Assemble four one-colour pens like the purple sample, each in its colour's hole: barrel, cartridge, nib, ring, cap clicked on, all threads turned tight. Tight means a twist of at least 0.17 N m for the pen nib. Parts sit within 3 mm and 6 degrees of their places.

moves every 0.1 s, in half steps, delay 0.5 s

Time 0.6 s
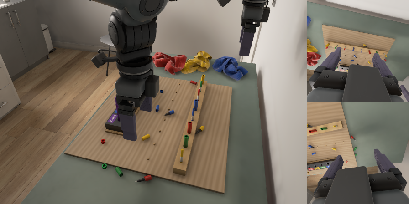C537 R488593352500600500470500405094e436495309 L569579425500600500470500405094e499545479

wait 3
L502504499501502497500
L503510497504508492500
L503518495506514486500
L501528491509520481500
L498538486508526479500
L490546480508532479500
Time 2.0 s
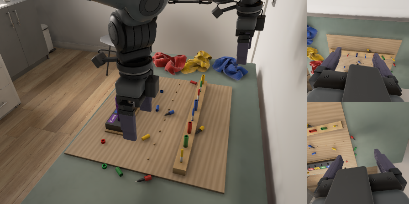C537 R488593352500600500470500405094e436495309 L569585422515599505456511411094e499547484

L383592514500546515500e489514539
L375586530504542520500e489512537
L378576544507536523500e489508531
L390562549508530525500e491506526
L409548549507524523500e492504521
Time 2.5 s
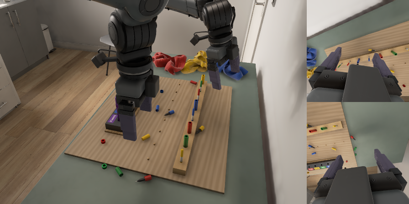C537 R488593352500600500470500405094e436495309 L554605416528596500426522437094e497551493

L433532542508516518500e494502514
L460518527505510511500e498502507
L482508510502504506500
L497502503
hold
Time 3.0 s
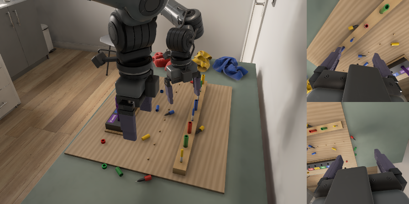C537 R488593352500600500470500405094e436495309 L522627425509600497405508470094e495553503

hold
hold
R503502501500498500500
R508506504499494498500
R515512508499484498500e511518507
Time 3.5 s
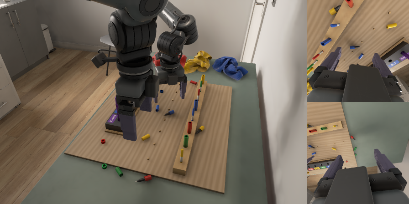C537 R488593352500600500470500405094e436495309 L511632432500600500402500478094e494554506

R525522513497476497500e518530511
R534530521496468495500e519542515 L500500500
R538536528498460494500e519552521
R536544535498456494500e519560528
R536550543496454493500e517568534
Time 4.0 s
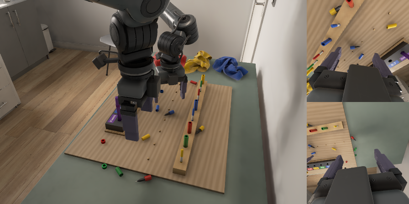C537 R489593352501600500474500404094e437495309 L512632432500600500402500478094e494554506

R532554549496452495500e511576541
R522558550497454497500e502580546
R511560549497456499500e495580550
R500560548499460503500e487576552
R491558545499464504500e481570554
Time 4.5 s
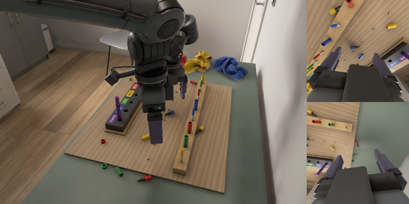C537 R499604360505600498510498400094e442508315 L512632432500600500402500478094e494554506

R481554541499468504500e474560552
R475548535500472506500e473550546
R475540527500478506500e477540541
R479530519499484504500e480530531
R485520513499490503500e487518519
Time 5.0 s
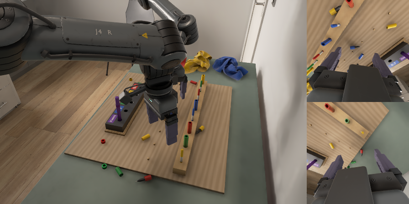C537 R502620373506600499549496413094e442530328 L511632432500600500402500478094e494554506

R494510506501496502500e494508508
hold
hold
hold
R500498500
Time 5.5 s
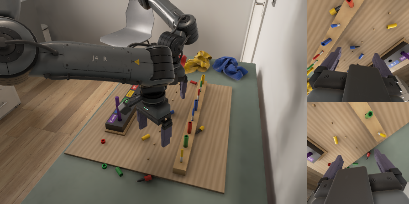C537 R496631381500600500567500426094e436543340 L511632432500600500402500478094e494554506

R500488500e500490500 L500490500e500490500
R500474500e500474500 L500474500e500474500
R499464498e500462500 L500462500e500462500
R499462498e500460500 L500462500e500458500
R500472500e500468500 L500472500e500468500
R501488502 L500486500e502486499
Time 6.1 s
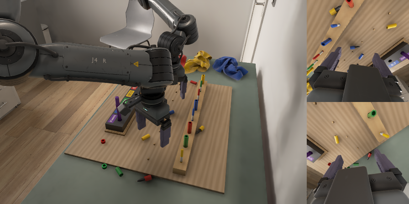C537 R496632382500600500568500427094e435544341 L511632432500600500402500478094e494554506

Le500498500
hold
hold
hold
L500500500 B501501500
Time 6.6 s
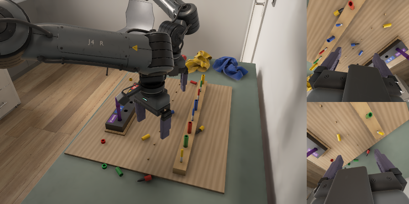C537 R496623381500600500568500426094e435535341 L511623432500600500402500478094e494545506

B508505500
B521511500
B535518500
R508498500 B543523499
B543524499
B537521500
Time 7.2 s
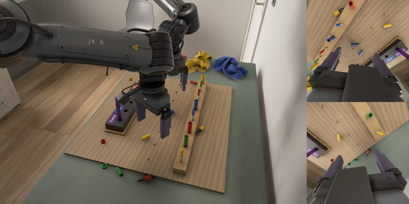C537 R496623382500600500568500426094e436535341 L512623432500600500402500478094e494545506

B525514500
B511506500
hold
hold
hold
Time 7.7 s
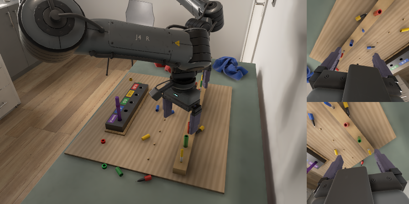C537 R519623386500600500568500426094e456535345 L535623436500600500402500478094e514545510

hold
hold
hold
L500504500500500500460
L498512501500500500460
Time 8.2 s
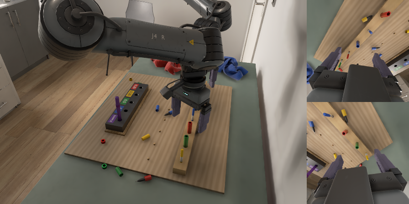C537 R524623387500600500568500426094e463535347 L539623437500600500402500478094e522545511

L497530503500500500460
L497546503
L499542503
L501528502499500498460
L501514502500500500460
L500504500500500500500
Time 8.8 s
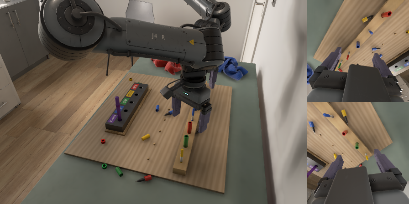C537 R524623387500600500568500426094e463535347 L539625437500600500402500478094e522545511

hold
hold
hold
hold
L498510501
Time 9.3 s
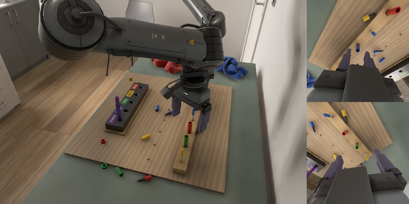C537 R524623387500600500568500426094e463535347 L539634438500600500402500478033e523544512

L499520503
L501526502
L502528499
L500526500
L500522500500500500472
L500516500
L500508500
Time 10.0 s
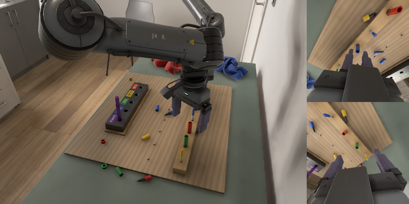C537 R524623387500600500568500426094e463535347 L539636438500600500402500478029e523544512

L500504500
hold
hold
R501494502500500500460 L500488500
R501488504500500500460 L500474500
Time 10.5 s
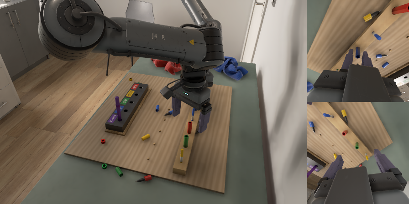C537 R524623387500600500568500426094e463535347 L539642438500600500402500478025e524544510

R505492515500500500460 L500460500
R506502527 L494450500
R510516539 L465446501
R512526546500500500460 L432450498
R511530547500500500460 L405470496e453518511
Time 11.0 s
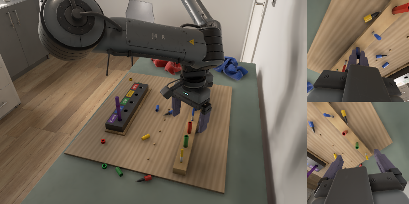C537 R524623387500600500568500426094e463535347 L539642438500600500402500478012e524544510

R512530544500500500470 L391488494500500500500e455516510
R511528536 L387498494
R508524527 L387500495
R504520513 L385500494
R502516506 L387500494
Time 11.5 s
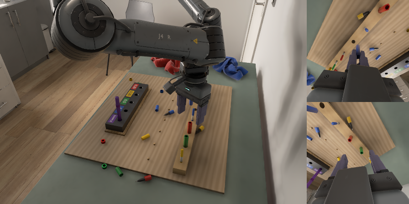C537 R526625396500600500568500426058e467538352 L531628438500600500402500478012e518547514

R501508502 L389500495
L392500496498500501500
L405502496
L424506497
L447510498
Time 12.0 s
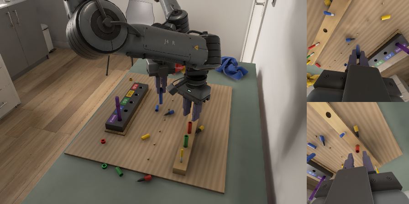C537 R529632404500600500568500426028e471541359 L500627436501600500402501478012e506550516

L468512499
L487508498
hold
L500500500
hold
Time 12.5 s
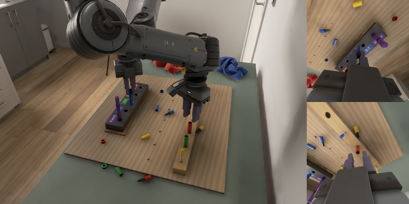C537 R529633404500600500568500426028e471541359 L473627435500600499402500478012e501551514

R500502500 L501502502
R498510501499500498500 L501512502
R498520501 L499524503503500501500e510498486
R497526499 L501530502
R500528500 L500534500
R501526502 L500532500
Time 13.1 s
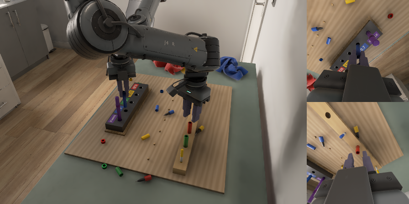C537 R529633404500600500568500426028e471541359 L469629435500600499402500478012e501551512

R500522500500500500472 L498526501500500500515
R500516500 L500518500
R500510500 L500512500
hold
hold
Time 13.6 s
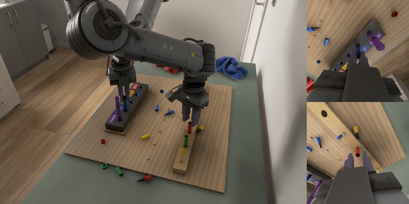C537 R528639404500600500568500426028e471541360 L469636435500600500402500478012e503551509

L500500500
hold
hold
hold
hold
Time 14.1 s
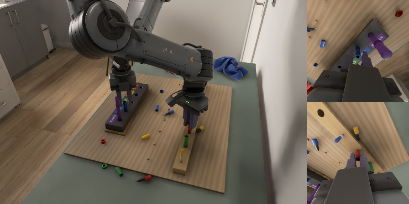C537 R528643405500600500568500426012e472541361 L468640435500600500402500478027e504550507

hold
R500488500 L500480500
R500472500 L504462505
R500458500 L525458526500494500500
R494450502500502500500 L548460552500486500500
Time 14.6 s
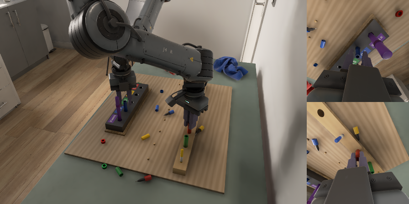C537 R528643404500600500568500426012e472541361 L468640435500600500402500478027e504550507

R464446513502518499500 L569474575500480500500
R428450525500536500500 L581488586502476499500e522484596
R404470541500546500500 L586496588502474499500e524476591
R401490558500550500500 L590498587500472500500e522470590
R407500577501550502500 L590500585500472500500
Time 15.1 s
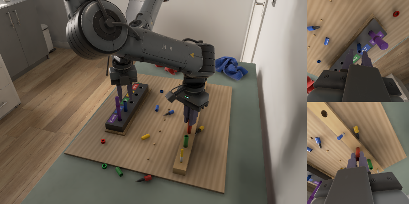C537 R528637404501600500568500426012e471541359 L471634438499600500403499476027e503551513

R420500594503548501500 L593502582500470500500
R434500604500544500500 L598502578499468498500
R445500612500538500500 L600502571499468498500e519468553
R454500615502534499500 L604502566502464499500e518474536
R461500615502532499500 L610502556502462499500e516480524
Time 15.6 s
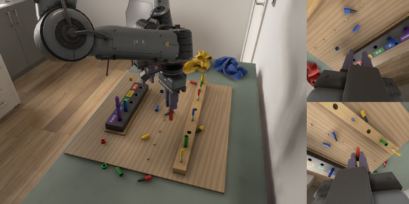C537 R509627413501600500540499408012e453543360 L493629460499600500411499455027e508546539

R467500615500532500500 L612502543500458500500e518488509
R469502616500530500500 L615504531500454500500e521496493
R475504608502526499500 L605504515500456500500
R480506590502520499500 L589506504500462500500
R484508564500514500500 L563512499500474500500
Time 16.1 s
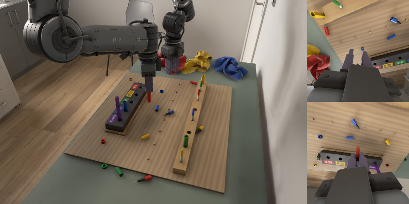C537 R491627442501600500501500400012e445548372 L520630481500600500429500429027e512537556

R492510540500510500500 L537514497499484498500
R495506518 L518510497
R497502505 L506504498502498499500
hold
hold
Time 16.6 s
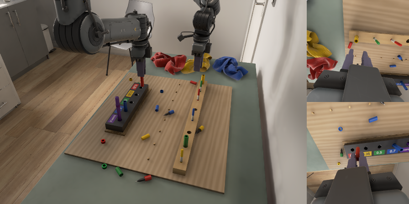C537 R483628472501600500474501403012e454552390 L550631488499600500463500407027e518536553

hold
hold
L498500501
hold
L498500501
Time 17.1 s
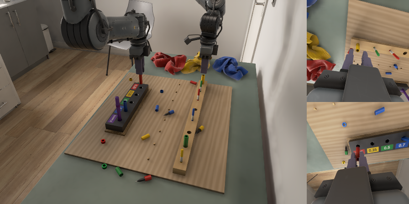C537 R482629478501600500470500405012e455552395 L555633488500600500470500405027e519537550

hold
hold
hold
R497512499 L500510500
R497526499 L500520500
R500532500 L498528501
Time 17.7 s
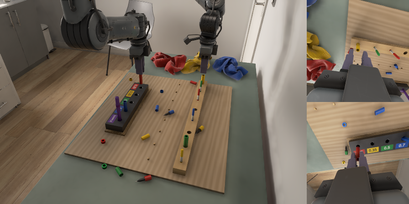C537 R482629478501600500470501405012e455552395 L554633488500600501470501405027e519537551

R501534502 L500530500
R498532501e513500507 L500528500
R500528500500500500515e514500504 L500522500498500501473
R500518500e508500504 L500514500
R498510501 L499510503
R500504500
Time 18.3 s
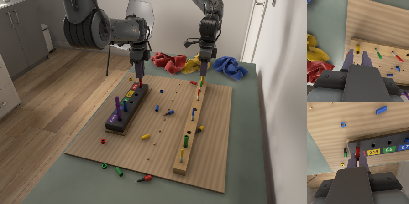C537 R482635478501600500470500405012e457552395 L554638488500600501470501405027e519538550

R500502500
hold
hold
hold
hold
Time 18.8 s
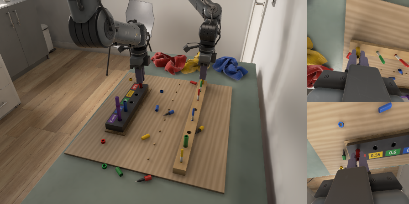C537 R482640478501600500470500405012e459552397 L554642488500600500470500405012e519539548

hold
hold
hold
hold
R500480500 L500490500
R503460495 L500476500
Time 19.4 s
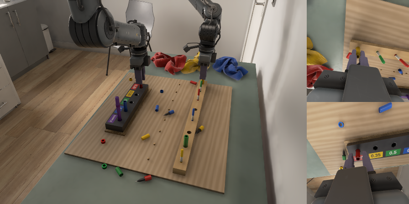C537 R482640478501600500470500405027e459552397 L554642488500600500470500405012e519539548

R512454471 L500460500
R526458442 L495448497502502499500
R538472415 L467446487500512500500
R546488400 L435452480500524500500e491494518
R548498393 L410470474500534500500
R548502393 L401488466500540500500
R548504393e472490463 L395498466501542502500
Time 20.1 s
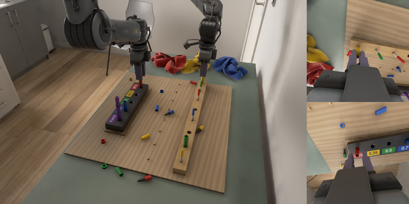C537 R483633475501600500470500405027e457552393 L554637489500600500470500405012e519538550

R549502395e476490472 L396498468501540502500
R551502394500500500500e481492479 L397498467500540500500
R551502394e489494485 L395500466500540500500
R548502393e496496487 L395500466501540502500
R549502395e504496486 L397500467501542502500
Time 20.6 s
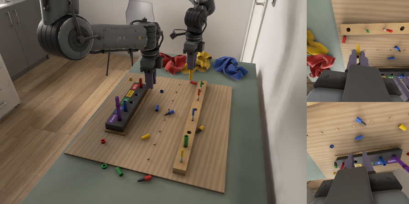C537 R495629448501600500470500405027e447550378 L536627482500600500447500415012e515537554

R549502395e514496485 L397500467500540500500
R549504395e523494480 L400500468500538500500
R544506407e527494479 L414502472501534502500
R535506424e527492479 L430506478499528503500
R526510448 L450510486500520500500
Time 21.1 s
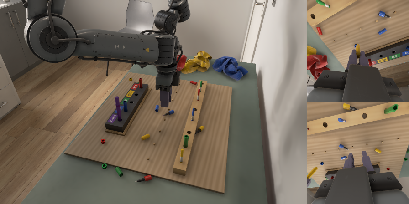C537 R509630419501600500470501405027e442548372 L507626473500600501419500442012e510541551

R517512467 L470512491500512500500
R506508486 L486508496
hold
hold
hold
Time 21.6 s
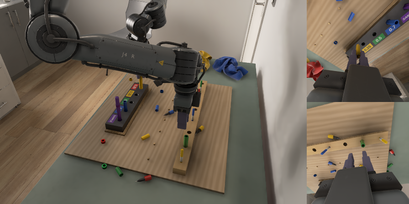C537 R521631392500600500470500405027e448546366 L481627465499600501404500473012e511544540

hold
hold
R498510501 L501512502
R498522501 L501526502
R498528501 L501532502
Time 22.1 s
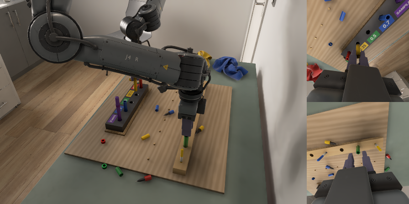C537 R523633388501600500470500405027e450546364 L477629464499600501402500478012e512545537

R498530501 L500534500
R498528501 L500532500
R500522500500500500473 L498528501502500499515
R500514500 L500518500
R500508500 L500510500
R500504500
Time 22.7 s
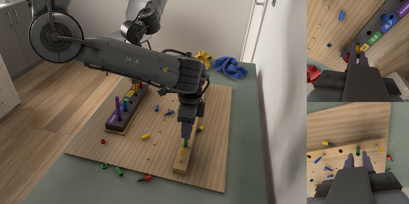C537 R523637388501600500470500405027e450545364 L477633464500600501402500478012e515545535

R500502500 L500502500
hold
hold
hold
hold
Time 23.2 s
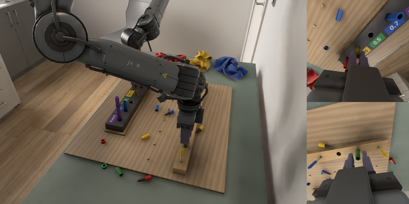C537 R523642388501600500470500405027e452545364 L477640464500600502402500478014e516545532

hold
hold
R500488500 L500482500
R500474500 L503462501500498500495
R500460500 L524454503500482500500e487496533
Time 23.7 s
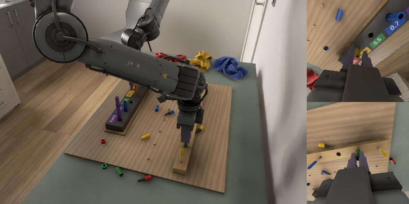C537 R523642388501600500470500405012e452545364 L477640464500600502402500478027e516545532

R495450506 L549456503500464500500
R477446532 L576470508499446498500
R450450562 L590486512499434498500
R432470584e448502521 L598494511499428498500
R426490592e451496505 L599498509500428500500
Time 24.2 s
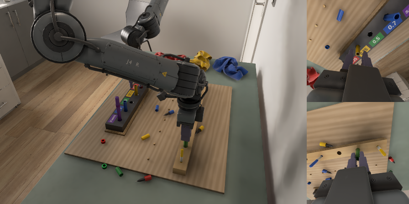C537 R523640388501600500470500405012e451545364 L478636464500600501403500477027e515545534

R423498595500500500500e458492494 L601498508500428500500
R419500597e472490484 L600498511499426498500
R421500596 L602498510501426497500
R423500595 L603498508501428497500e475514468
R424500597502500499500 L600498506499428498500e486514462
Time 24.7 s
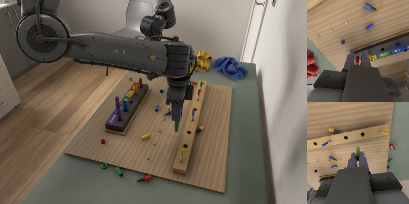C537 R513627400501600500470500405012e440547369 L498629466500600501428500431022e506544546

R425500595 L599498509499430498500
R430502585 L585502509499438498500
R439506572 L569506508499448498500
R457510551 L552508505500464500500
R474512531 L532510502500480500500
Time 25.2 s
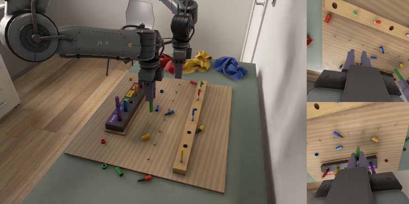C537 R492627427501600500470500405012e435544365 L526629469499600501490501401022e495547542

R488508514 L515506500499492498500
L504502501501498497500
hold
R500500500499500498500
R500500500
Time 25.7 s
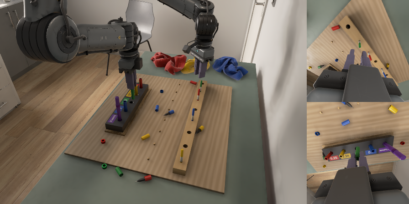C537 R475628447501600500470500405012e445546366 L547630471499600500543500410022e494550532

hold
R500502500
R498512501501500502500 L500508500
R498524501 L500518500
R498532501501500502500 L501526502
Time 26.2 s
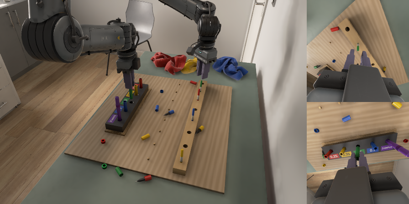C537 R473629449502600500470501405012e447547367 L549631471500600500547500411022e495550532

R500534500 L501528502
R500532500 L500524500
R500528500500500500515 L499520498498500501478
R500518500 L500516500
R500510500 L501508502
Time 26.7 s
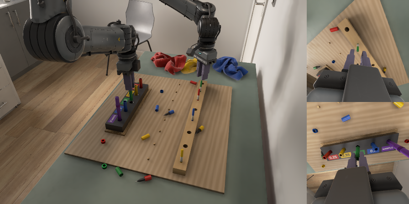C537 R473632449501600500470501405012e447547368 L549633471500600500546500411022e496550532

R500506500 L500504500
hold
hold
hold
hold
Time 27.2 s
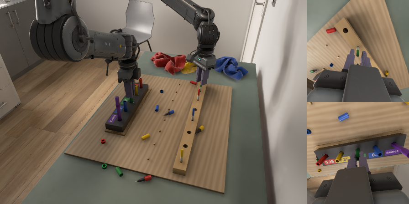C537 R473640449501600500470501405012e449548370 L549639471500600500546500411022e499549533

hold
hold
hold
R500480500e501496491 L500486500
R503460495500502500495 L500472500
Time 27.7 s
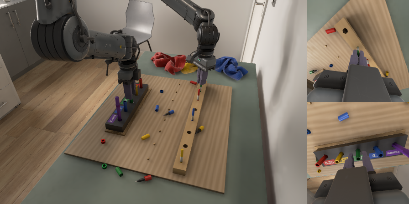C537 R473640449501600500470501405027e449548370 L549639471500600500546500411007e500549533

R518452471500514500500 L498460501
R533454444500528500500 L493450498e474506489
R547468416500538500500 L469442489500498500500e455508485
R559486402500546500500 L440442483502494499500e429506482
R559496395500550500500 L413458475503490501500e427500496
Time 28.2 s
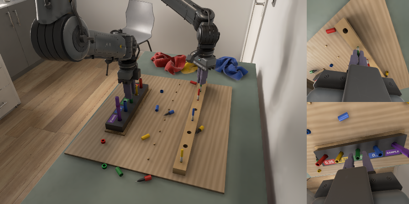C537 R473639449501600500470501405027e449548370 L550638471500600500546500411007e499549533

R559498395500552500500 L399472471501490502500e444494515
R565498394498552501500 L397478472500490500500
R565498394498552501500 L397482472500490500500
R563498392500550500500 L394484470498490501500
R564500390497550499500e509520556 L396484468498490501500
